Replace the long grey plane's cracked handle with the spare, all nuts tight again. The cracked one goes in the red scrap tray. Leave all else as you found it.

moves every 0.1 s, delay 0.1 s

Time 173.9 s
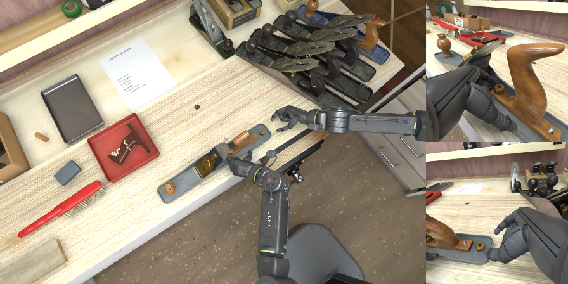C572 R556727340435571473461500592019t513518604i513561606m505537562r491533556l482532550e664675311 L522736316496571570600500506055t513507604i513414605m506463562r491466555l482467550e543697211

L514499487e499504492
L515499493
L511499502
L505500509
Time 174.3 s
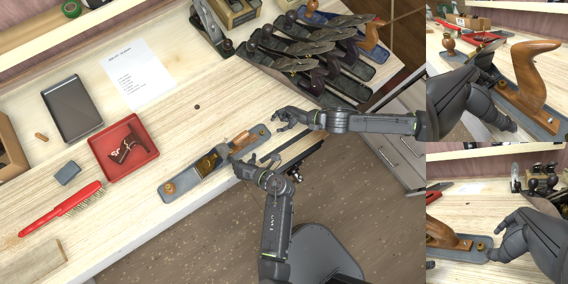C572 R556727340435571473461500592019t513518604i513561606m505537562r491533556l482532550e664675311 L525736314496571570600500506055t513507604i513415605m506463562r491466555l482467550e543698209

L501500511
L500499510
L501499511i502503501
L499499513
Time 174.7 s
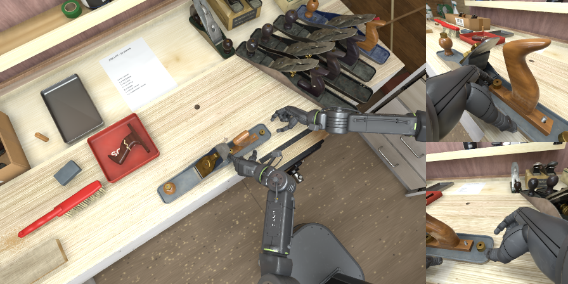C572 R556727340435571473461500592019t513518604i513561606m505537562r491533556l482532550e664675311 L526736317496571570600500506057t513507604i510411603m506463562r491466555l482467550e544698212

L496499512i503507503
L492499501i504509503
L491499487i503510503
L498499478
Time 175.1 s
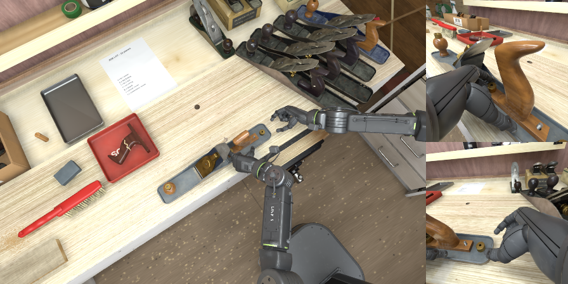C572 R556727340435571473461500592019t513518604i513561606m505537562r491533556l482532550e664675311 L524736319496571570600500506055t513507604i514414605m506463562r491466555l482467550e545697215

L508499478i500504501e494505482
L512499488
L510499501i499501501
L505500509i499497499
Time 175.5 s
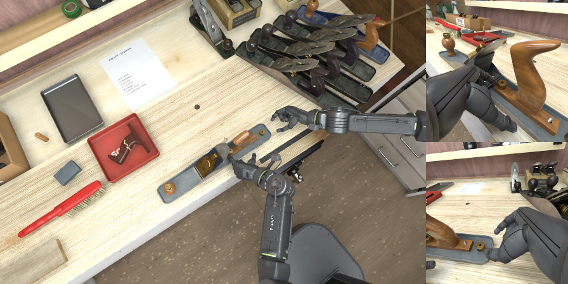C572 R556727340435571473461500592019t513518604i513561606m505537562r491533556l482532550e664675311 L526736314496571570600500506053t513507604i514419606m506463562r491466555l482467550e543698209

L501500511i499497499
L500499511
L501499512
L499499514
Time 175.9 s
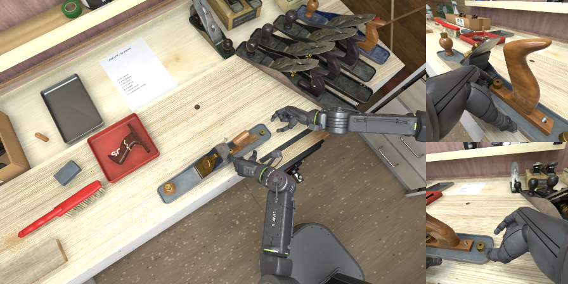C572 R556727340435571473461500592019t513518604i513561606m505537562r491533556l482532550e664675311 L526736317495571570600500506057t513507604i510411603m506463562r491466555l482467550e544698212

L496499513i503506502
L492499501i504508503
L491499487i503508503
L498499477i501507502
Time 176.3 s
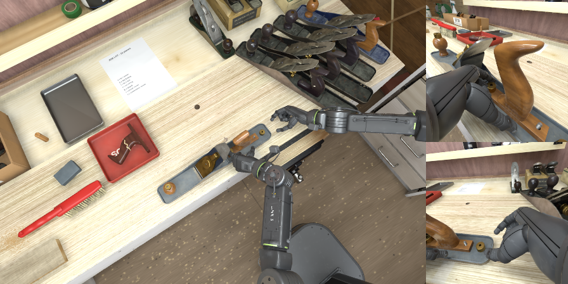C572 R556727340435571473461500592019t513518604i513561606m505537562r491533556l482532550e664675311 L524736319496571570600500506055t513507604i514414605m506463562r491466555l482467550e545697215

L508499477e494505482
L511499488
L509499501i499501500
L505500510i499497499
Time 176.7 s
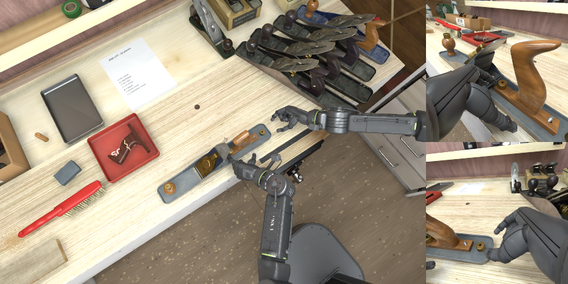C572 R556727340435571473461500592019t513518604i513561606m505537562r491533556l482532550e664675311 L526736313496571570600500506053t513507604i514419606m506463562r491466555l482467550e543698209

L501500512i499496499
L501499511
L501499511
L499499513
